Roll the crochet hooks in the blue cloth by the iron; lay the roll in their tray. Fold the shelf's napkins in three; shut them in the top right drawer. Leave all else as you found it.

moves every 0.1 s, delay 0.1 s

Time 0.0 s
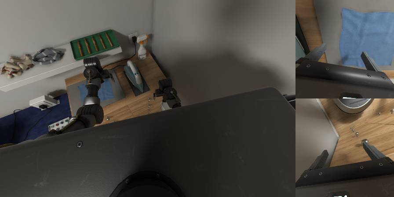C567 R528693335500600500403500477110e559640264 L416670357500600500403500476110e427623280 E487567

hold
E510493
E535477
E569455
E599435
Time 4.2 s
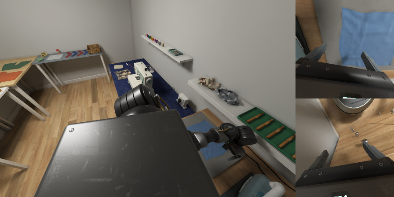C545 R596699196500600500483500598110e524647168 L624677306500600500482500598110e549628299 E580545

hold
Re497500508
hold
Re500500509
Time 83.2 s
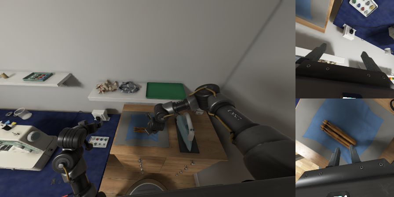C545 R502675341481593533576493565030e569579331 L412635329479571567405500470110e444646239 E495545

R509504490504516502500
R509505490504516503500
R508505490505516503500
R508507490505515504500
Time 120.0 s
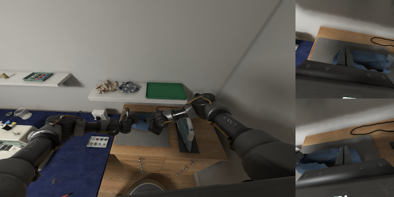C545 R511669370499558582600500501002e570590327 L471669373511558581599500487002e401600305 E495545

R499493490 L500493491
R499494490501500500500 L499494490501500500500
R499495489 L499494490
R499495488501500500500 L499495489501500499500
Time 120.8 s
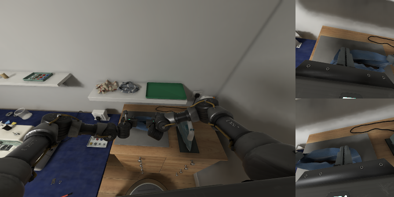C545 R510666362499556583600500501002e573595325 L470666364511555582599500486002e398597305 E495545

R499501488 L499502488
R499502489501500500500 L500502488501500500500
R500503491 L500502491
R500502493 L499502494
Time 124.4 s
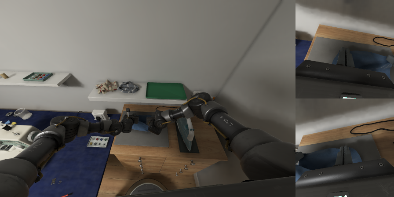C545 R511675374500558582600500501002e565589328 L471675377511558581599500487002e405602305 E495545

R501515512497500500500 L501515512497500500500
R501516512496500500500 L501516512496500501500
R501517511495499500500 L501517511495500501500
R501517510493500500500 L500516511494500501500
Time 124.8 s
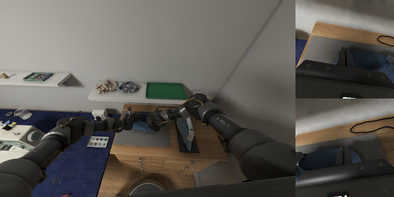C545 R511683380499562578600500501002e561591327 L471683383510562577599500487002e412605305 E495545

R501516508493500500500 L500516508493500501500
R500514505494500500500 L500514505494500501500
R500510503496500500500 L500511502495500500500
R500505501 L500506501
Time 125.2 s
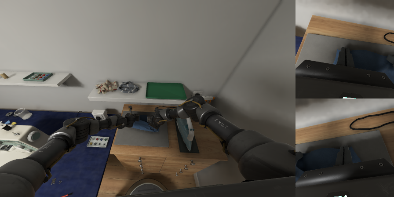C545 R511689383500569573600500501002e559593326 L471689386510569572599500487002e417607305 E495545

R500502500499500500500
hold
L500499500
hold
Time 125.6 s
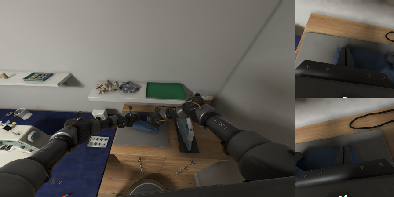C545 R511689383500569572600500501002e559593326 L472689386510569571599500487002e417607305 E495545

hold
R500500500500500500520 L500500500500500500520
hold
hold
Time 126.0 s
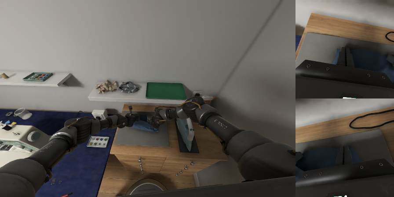C545 R511689383500570572600500501014e559594326 L471689386510569571599500487016e417607305 E495545

hold
hold
hold
R500494498502500500500 L493493497502500500500
R499488496503500500504e502492504 L485488494505501500500
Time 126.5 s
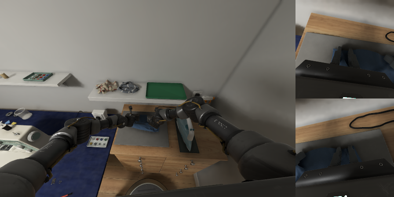C545 R511689383500569572600500501022e559593326 L471688385510569572599500486022e416606305 E495545

R497489497503500500500 L473486491506504499500
R494493499502500500503 L466489486506508499500
R492497500502500500500 L464490484505511499500
R490498501 L469491483505513498500
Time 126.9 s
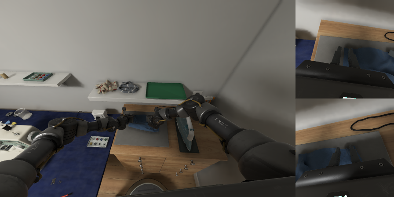C545 R509685382500566575600500501029e558591327 L458683380518563576597500477022e398602302 E495545

R492500501 L480492484503515498500e467485492
R494500501 L489493484502516499497
R494500501 L495492486501516500500
R495500501 L496493485500516500500
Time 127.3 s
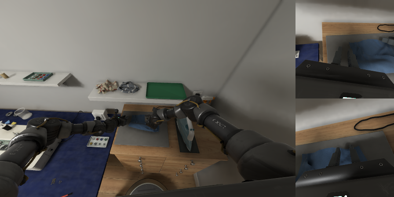C545 R506685383500566575600500501029e555592326 L452680374535560572590500456019e386596299 E495545

R495500501 L497493486500516500500
R495500501 L497494485500516499500
R495500501499500500500 L498493486500516499500
R496500501 L498494486500516500497
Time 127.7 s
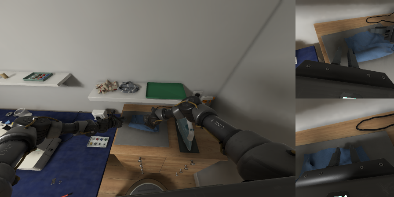C545 R504685383500566575600500501029e554593326 L451677368549559564579500439019e381592298 E495545

R496501501 L500494488500516500497
R496501501 L500495487500516500500
R496500501 L501495488500516500500
R496500501 L501495488500516500500e496495499
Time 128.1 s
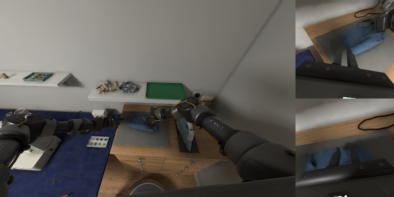C545 R502686384500567575600500501029e552593325 L450675363563559551563500423016e377588297 E495545

R495501501499500500500 L503495488500516500500
R495501501 L504496488500516500500
R496500501 L506496489500516501500
R496501501 L508497489499516501497
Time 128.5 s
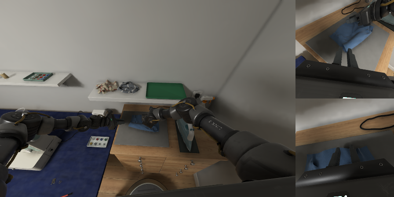C545 R501686384500567574600500501029e550594325 L452674358573559535544500410016e377585298 E495545

R496501501 L511496489499516501500
R496501501 L512497489499516501500e508498507
R497500502499500500500 L513497489500516501500e510498509
R496500501 L514497489500516501495
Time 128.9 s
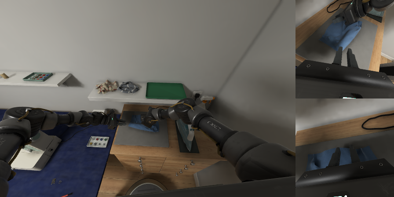C545 R499686385500568574600500501029e548594324 L457672353578560515519500402013e381582302 E495545

R496500502 L515496490500516501500
R497501501 L515497491499515501500
R498501501 L512498493499512501500
R498500500 L510499495500509500500
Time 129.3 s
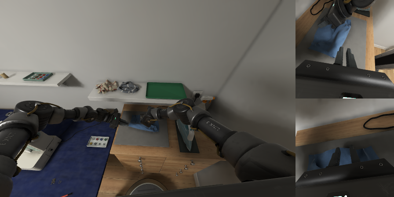C545 R497687385500568573600500501029e546595324 L462671349579562498498500400011e387579308 E495545

L505499497500505500500
hold
L500500500
R500500500
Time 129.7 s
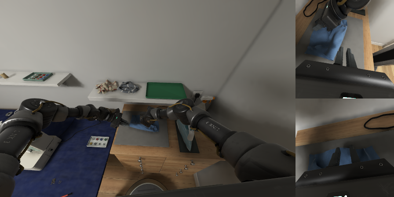C545 R497686385500568573600500501029e546595324 L464671348579562495493500400011e390579309 E495545

hold
R500500500
hold
R498501503499500500500
R496503505
R495505505499500500500
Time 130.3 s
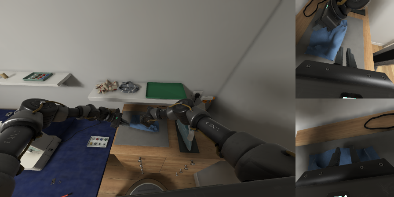C545 R496687386500568573600500501029e544595323 L464671348579562495493500400011e389579309 E495545

R497506503499500500500
R498507501
R499507501
hold
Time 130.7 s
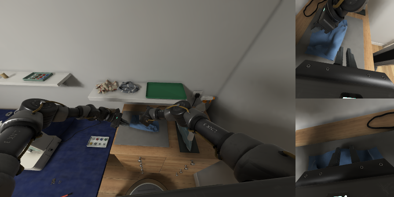C545 R495690387500569572600500501029e542597321 L464671348579562495494500400011e390579309 E495545

hold
hold
R500502500499500500494
hold
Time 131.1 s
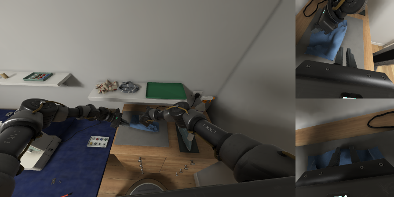C545 R495690388500569572600500501029e541597321 L464671348579562495494500400011e389579309 E495545

hold
R500503499
R500503499500500500494
hold
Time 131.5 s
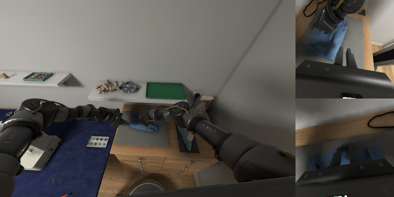C545 R495690388500569572600500501017e541598321 L464671348579562495494500400011e389579309 E495545

hold
R500503499499500500494
hold
hold
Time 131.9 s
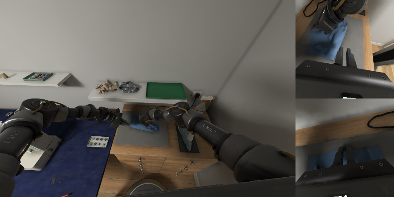C545 R495690388500569572600500500011e541598321 L464671348579562495494500400011e389579309 E495545

R500503500499499500497
R500503500499499500497
R501503499499500500497
hold
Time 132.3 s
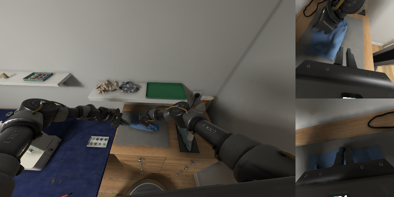C545 R495690388499569572600500501002e541597321 L464670348579562495494500400011e389579309 E495545

R501503499500500500506
hold
R501503499499500500500
hold
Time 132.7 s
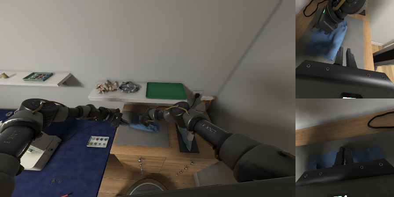C545 R495690388499569573600500501006e542598321 L464670348579562495494500400011e389579309 E495545

hold
R500500500500500500500
hold
R500501501500500500497
hold
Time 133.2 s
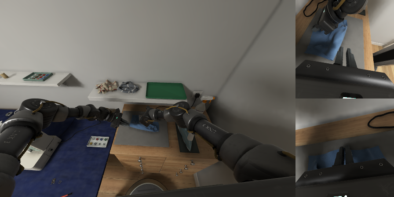C545 R495690388499569573600500501005e541597321 L464671348579562495494500400011e389579309 E495545

R500500500500500500505
R500500500500500500506
R500501500500500500497
R501501500500500500497
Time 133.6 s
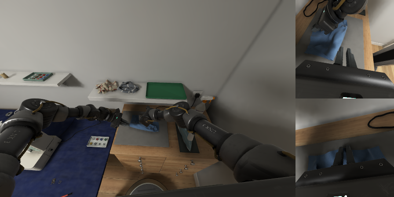C545 R495690388500569573600500501010e541597321 L464671348579562495494500400011e389579309 E495545

hold
hold
hold
R500500500499500500497
hold
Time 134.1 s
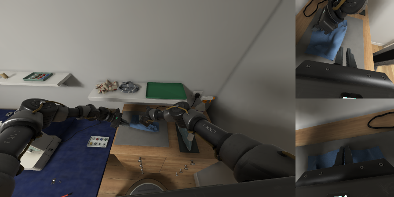C545 R495690388500569573600500501005e542597321 L464671348579562495494500400011e389579309 E495545

hold
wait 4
R500499500
R500498500
R500498500
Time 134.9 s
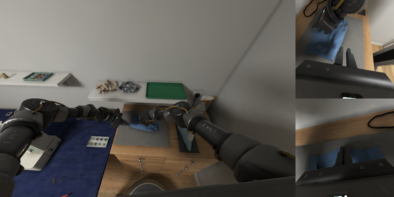C545 R495690388499569572600500501002e542597321 L464671348579562495494500400011e389579309 E495545

hold
hold
R500498499502500500500
R501495497504500500500
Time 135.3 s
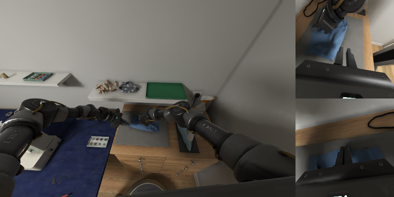C545 R495689388499569572600500501002e542597321 L464671348579562495494500400011e389579309 E495545

R501492496505500500500
R500491495506500500500
R500491494506500500500
R500490493506500500500
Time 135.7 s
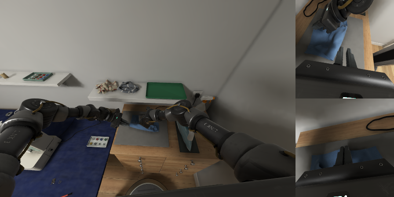C545 R495685385499563578600500501002e544596323 L464671348579562495494500400011e389579309 E495545

R500490493505500500500
R499491492504500500500
R500491493503500500500
R500490493503500500500
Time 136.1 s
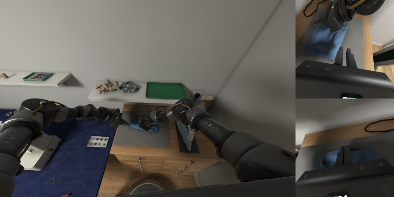C545 R495681382499558582600500501002e546594324 L464671348579562495494500400011e389579309 E495545

R500490493
R499491493502500500500
R499491493
R499492492
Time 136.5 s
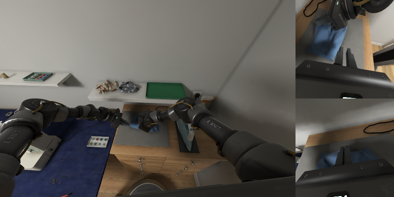C545 R494677379499555583600500501002e548593325 L464671348579562495494500400011e389579309 E495545

R500491493
R500491493
R500491493
R500492492
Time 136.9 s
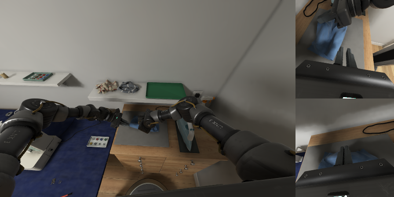C545 R494674376499555583600500501002e550592326 L464671348579562495494500400011e389579309 E495545

R500491492
R500491493
R499492493
R499492493
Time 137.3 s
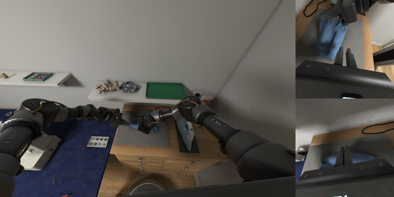C545 R494670373499555583600500501002e553592326 L464671348579562495494500400011e389579309 E495545

R500493494
R500495496
R500498498
hold
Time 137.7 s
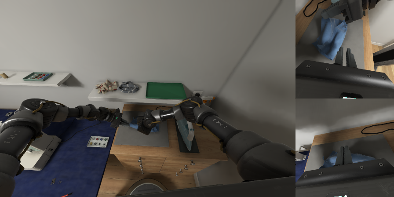C545 R494668371499555583600500501002e554593326 L464671348579562495494500400011e389579309 E495545

hold
hold
hold
hold
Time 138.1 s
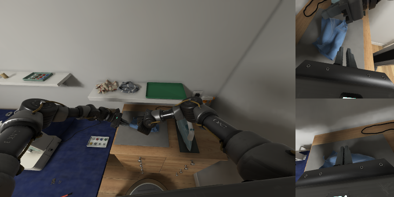C545 R494668371499555583600500501002e554593326 L464671348579562495494500400011e389579309 E495545

R500500499
hold
hold
hold
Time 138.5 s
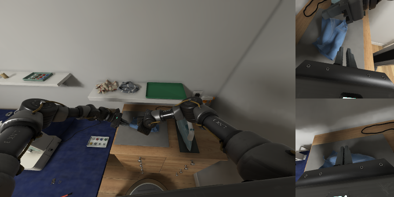C545 R494668371499555583600500501002e554593326 L464671348579562495494500400011e389579309 E495545

R500499497
R500498494
R500497491501500500500
R500497490
R499498488501500500500
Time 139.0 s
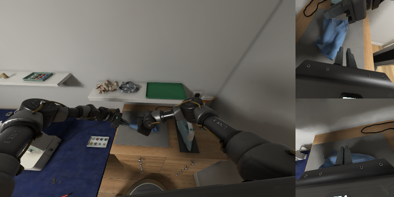C545 R494667369499555583600500501002e555594325 L464671348579562495494500400011e389579309 E495545

R499499488
R499500487
R499500487
R498501487
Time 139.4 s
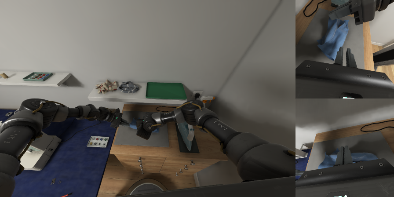C545 R493667363499554584600500501002e556598323 L464671348579562495494500400011e389579309 E495545

R497501488
R497502488
R498503488
R498504488
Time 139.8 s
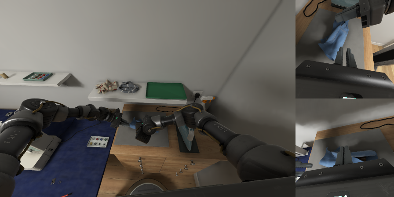C545 R492668359499554584600500501002e556601322 L464671348579562495494500400011e389579309 E495545

R498505488
R498506488
R498506489
R497507490
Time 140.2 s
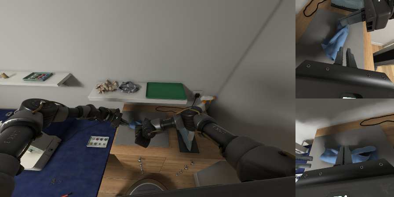C545 R491670353499554584600500501002e555605319 L464671348579562495494500400011e389579309 E495545

R497507490
R498506493
R500505495
R500503497
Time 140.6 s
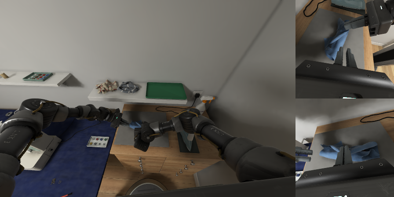C545 R490673350499554584600500501002e553606318 L464671348579562495494500400011e390579309 E495545

R500501499
hold
hold
hold
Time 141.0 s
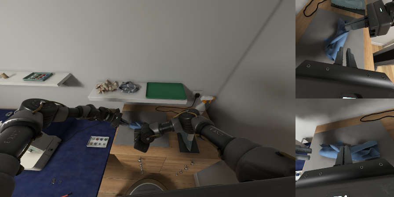C545 R490673349499554584600500501002e553606318 L464671348579562495494500400011e389579309 E495545

hold
hold
hold
hold
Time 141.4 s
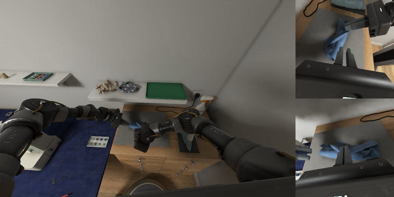C545 R490673349499554584600500501002e553606318 L464671348579562495494500400011e389579309 E495545

hold
hold
R501497502
R501495504
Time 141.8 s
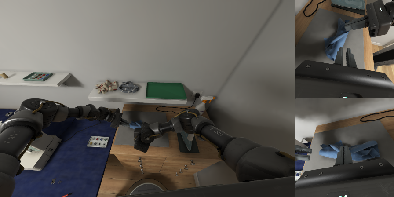C545 R490673349499554584600500501002e553606318 L464671348579562495494500400011e389579309 E495545

R502493508
R503492510
R503492511
R502492512
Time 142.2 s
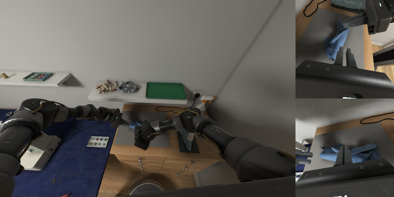C545 R491670353499554584600500501002e555604320 L464671348579562495494500400011e389579309 E495545

R502493513
R503494514
R503496514
R503498514
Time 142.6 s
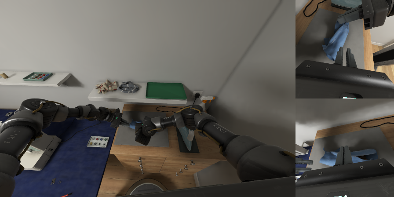C545 R492667359499554584600500501002e556601322 L464671348579562495494500400011e389579309 E495545

R503498514
R502499514
R502500514
R501500514
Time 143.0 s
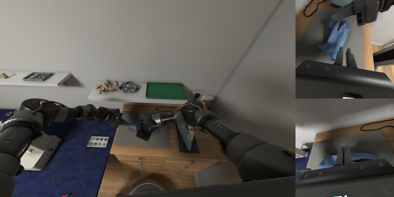C545 R493667364499554584600500501002e556598324 L464671348579562495494500400011e389579309 E495545

R502502514499500500500
R501503513
R501503510499500500500
R501502507
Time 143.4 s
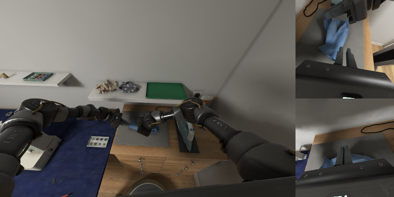C545 R494668370499555583600500501002e554593325 L464671348579562495494500400011e389579309 E495545

R501501504
hold
hold
hold
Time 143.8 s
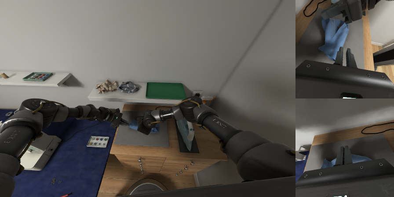C545 R494668372499555583600500501002e554593326 L464671348579562495494500400011e389579309 E495545

R500499498 L494501503500498500503
R500498497 L487503507500495500506e490508491
R500498495 L480507511500492499500e488512488
R500497494501500500500 L478510513500490499504
